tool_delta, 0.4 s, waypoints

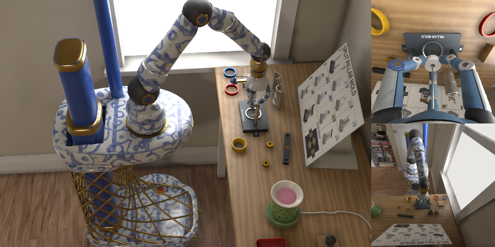R 244 1438 1371, 0 100 0, 45 0 89, 31, tips 0 -25 146, 20 11 147, -20 12 146. Base. Camera 1537, -2 75 66, 100 2 0

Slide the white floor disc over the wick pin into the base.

R500499508501501500485t500507497i490495496m509495496 B500500500
